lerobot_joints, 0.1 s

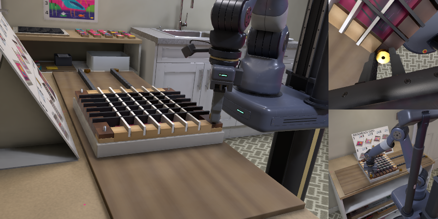R joints -40 33 99 0 49 68, 369 259 82, 0 0 -100, -47 -88 0, 25. Torso joints 534. Base. Camera 740 859 329, -35 -87 -34, -94 34 9
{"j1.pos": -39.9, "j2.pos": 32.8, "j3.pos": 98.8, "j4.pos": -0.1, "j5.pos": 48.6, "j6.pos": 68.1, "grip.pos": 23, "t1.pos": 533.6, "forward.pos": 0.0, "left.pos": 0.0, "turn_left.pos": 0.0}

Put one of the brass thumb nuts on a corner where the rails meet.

{"j1.pos": -39.9, "j2.pos": 33.0, "j3.pos": 98.8, "j4.pos": 0.0, "j5.pos": 48.5, "j6.pos": 95.5, "grip.pos": 0, "t1.pos": 533.4, "forward.pos": 0.1, "left.pos": 0.0, "turn_left.pos": 0.0}
